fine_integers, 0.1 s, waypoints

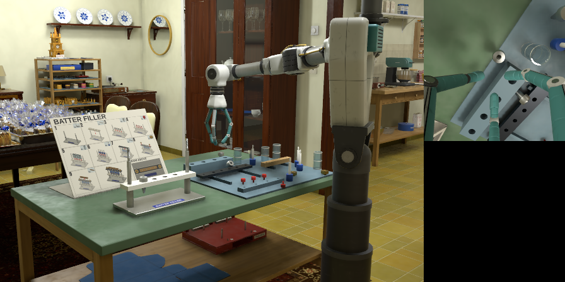R 647 -510 116, -1 1 -100, -94 34 1, 37, tips 0 -25 200, 21 13 199, -22 12 199. Base. Camera -200 1322 507, 42 -89 -19, -90 -43 0
64701,-51011,11635,18101,-25675,-283,3720,0,-2501,19950,2147,1268,19949,-2180,1236,19947,0,0,0

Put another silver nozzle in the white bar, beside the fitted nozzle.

64803,-54314,8800,18110,-25679,-128,3765,0,-2573,19961,2178,1346,19954,-2154,1282,19968,0,-22,0
